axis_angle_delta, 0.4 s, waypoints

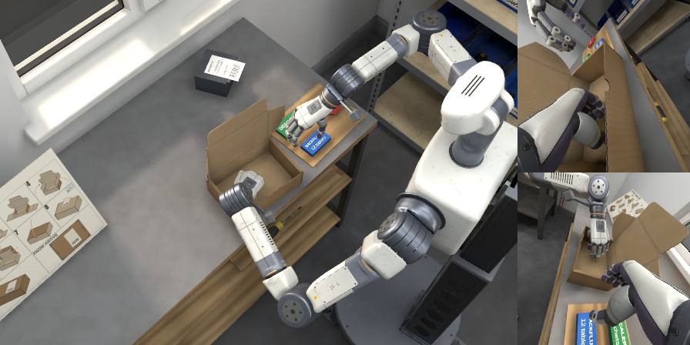R 463 -14 924, -2 9 -100, 57 82 7, 64, tips 15 8 125, 21 87 126, 4 88 126, -13 87 122, -28 90 109. L 524 195 819, 22 -2 -98, -8 100 -4, 30, tips 14 -25 124, 21 -69 125, 4 -70 125, -12 -70 121, -27 -72 109. Base. Camera 8 929 2538, 27 -41 -87, -82 -57 1

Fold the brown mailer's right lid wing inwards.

right position: -0.3 -2.6 0.8; rotation: 0.41 0.34 -0.85 17.6; gripper: 6.8; thumb: 0.0 -0.3 0.0; index: 0.0 0.2 0.0; middle: 0.0 0.1 0.0; ring: 0.0 0.2 0.0; little: 0.0 0.1 0.0
left position: 0.1 0.1 -1.5; rotation: -0.69 0.68 -0.25 1.0; gripper: 3.5; thumb: 0.2 0.5 0.1; index: 0.0 0.0 0.0; middle: 0.0 0.0 -0.1; ring: 0.0 0.0 0.0; little: 0.0 0.0 0.0
base: 0.0 0.0 0.0
